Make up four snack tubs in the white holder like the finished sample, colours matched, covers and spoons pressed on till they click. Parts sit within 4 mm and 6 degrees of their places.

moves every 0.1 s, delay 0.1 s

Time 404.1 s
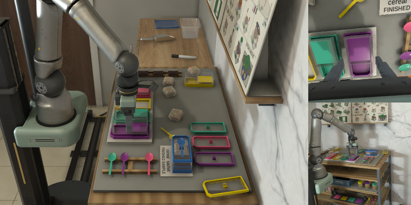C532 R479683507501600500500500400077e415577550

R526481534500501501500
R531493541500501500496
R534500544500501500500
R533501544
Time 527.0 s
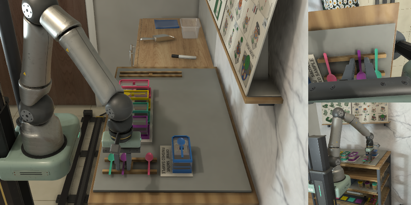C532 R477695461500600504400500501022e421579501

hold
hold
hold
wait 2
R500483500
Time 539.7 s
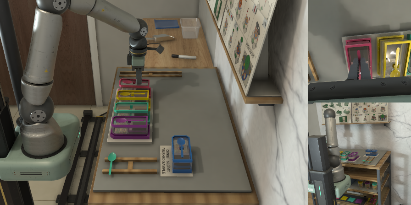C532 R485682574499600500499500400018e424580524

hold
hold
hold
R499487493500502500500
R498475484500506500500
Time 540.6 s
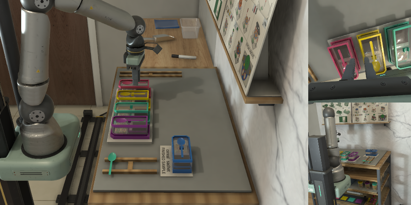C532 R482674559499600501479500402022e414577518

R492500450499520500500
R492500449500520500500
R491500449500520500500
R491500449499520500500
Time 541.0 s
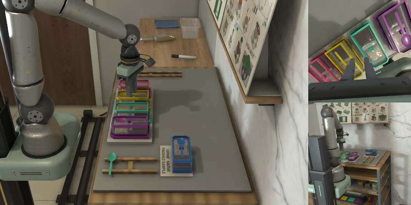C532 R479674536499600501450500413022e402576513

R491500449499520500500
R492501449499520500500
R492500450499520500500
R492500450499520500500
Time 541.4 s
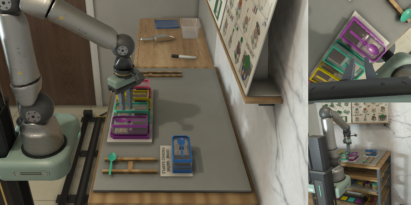C532 R475674514500600500426500433022e395576511

R492500449500520500500
R492500449500520500500
R491500449499520500500
R491500449499520500500
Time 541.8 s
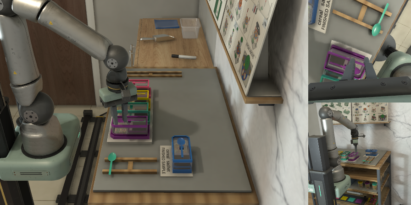C532 R472674492500600501409500459022e393576511

R492500449499520500500
R492501450499520500500
R492508453500519500500
R493516458500516500500
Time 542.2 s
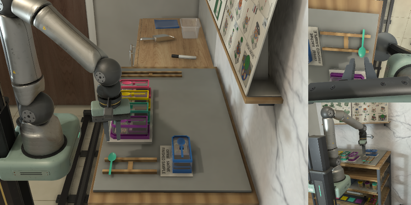C532 R468675469500600500401500488022e397575509

R496524474499510500500
R499527490499504500500
R500518499
R500506500
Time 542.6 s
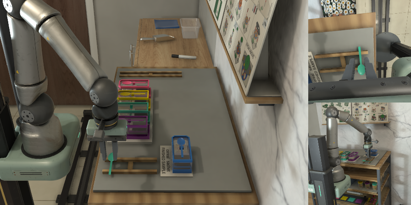C532 R467685460500600500400500501022e406576506

hold
hold
R500510502502500500500
R499520503504499500500
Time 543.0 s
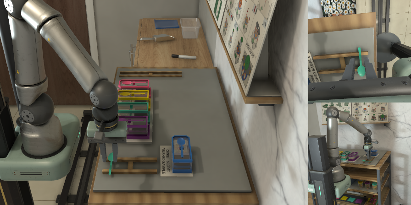C532 R467686460500600500400500501022e407576505

R499522502503499500500
R499518502
R500511501
hold
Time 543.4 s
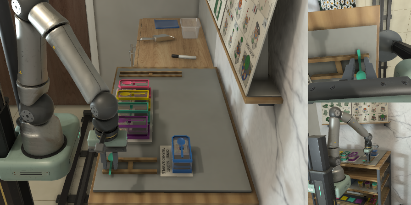C532 R467694461500600504400500500022e413577503

hold
R500500500500500500478
hold
hold
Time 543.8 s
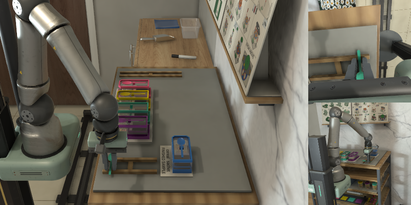C532 R467695461500600504400500500005e414577503

hold
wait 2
R500484500
R501468501
R501458504500497500500
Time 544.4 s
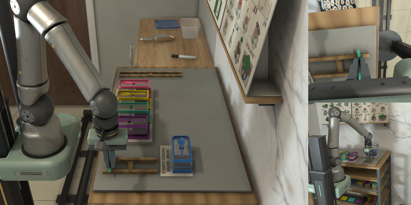C532 R467690461500600504400500500005e412577504

R503458510500493500500
R506469525500484500500
R511484539500475499500
R513495546500470499500
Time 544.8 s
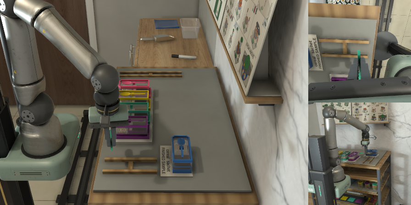C532 R469675469500600503402501482005e400576508

R513499548499468499500
R513501548499468499500
R513500548500469499500
R513500548500469500500
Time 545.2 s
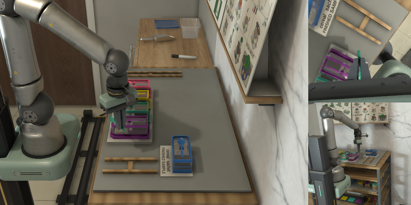C532 R474674490500600502421501439005e396576510

R513500548500468500500
R514500548500468499500
R513500548500469499500
R513501547499469500500
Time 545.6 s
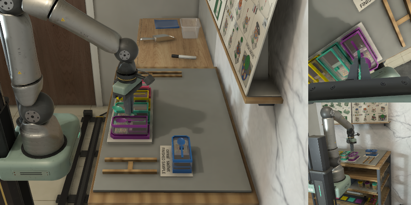C532 R480674511500600501459501409005e398575511

R512503544499471500500
R509509534500478500500
R505514521501486500500
R503510509501494500500
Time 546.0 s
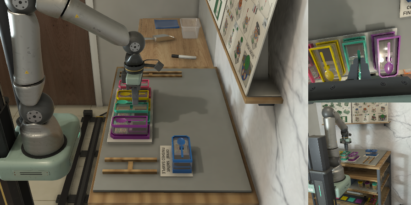C532 R484677528500600500496500400005e405576513

hold
R500500500500500500500
hold
R500501500
R500504500
R500507500
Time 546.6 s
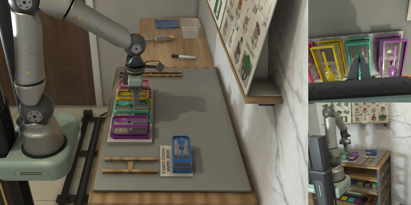C532 R484679529500600500500500400005e407576513

R500509500
R500509500
R500508500
R500509500
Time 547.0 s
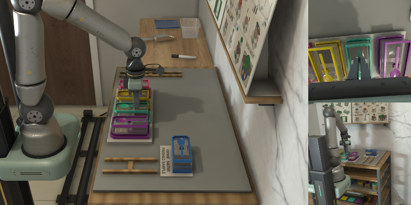C532 R484682529500600500500500400005e409576513

R500510500
R500508500
R500501500
R500496500
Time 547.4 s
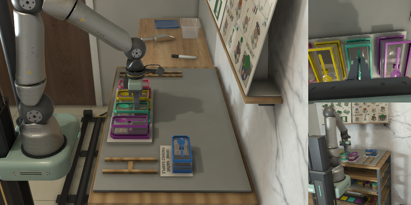C532 R484682529500600500500500400005e409576514

R499495500
hold
hold
hold
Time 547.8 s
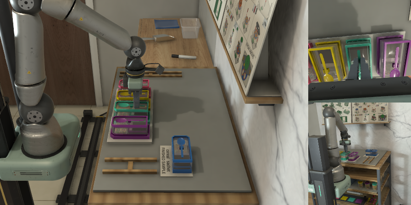C532 R484681529500600500499500400005e408576513

R500502500
R500504500500500501513
hold
hold
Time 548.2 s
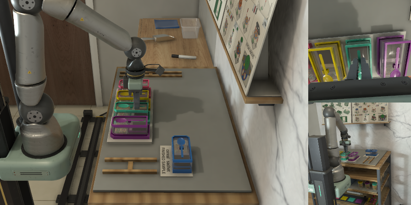C532 R484682529500600500499500400018e409576513

hold
hold
hold
R499484500
R497466500500500500540
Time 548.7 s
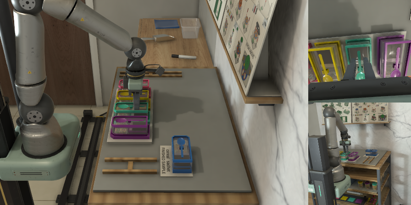C532 R484681529499600500499500400018e409576513

R490455500500500500540
R485453500500500500538
R484458501
R486468501
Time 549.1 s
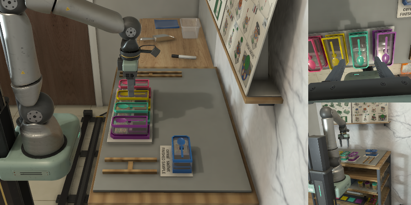C532 R479662529500600500499500400071e397575512

R492483500
hold
R501500500
hold
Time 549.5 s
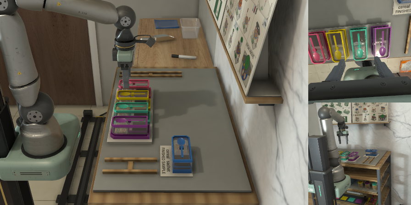C532 R477655529500600500499500400071e391576511

hold
hold
hold
hold
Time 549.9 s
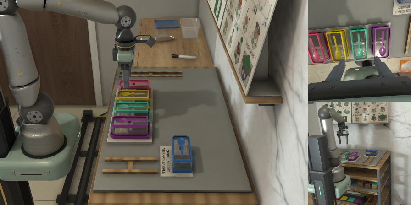C532 R477655529500600500499500400071e391576511

hold
hold
hold
hold
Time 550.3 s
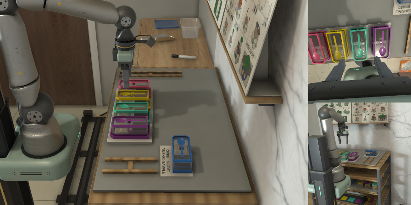C532 R477655529500600500499500400071e391576511

done
